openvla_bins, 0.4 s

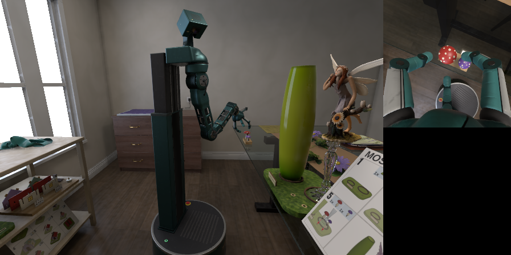R 409 2 1415, 52 78 35, -13 48 -87, 67, tips 0 -42 152, 36 21 153, -36 21 152. Base. Camera 458, -2 -97 -24

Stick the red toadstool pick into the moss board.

134 137 132 128 128 128 116 128 128 128 128 128 128 128 128 128 128 128 128
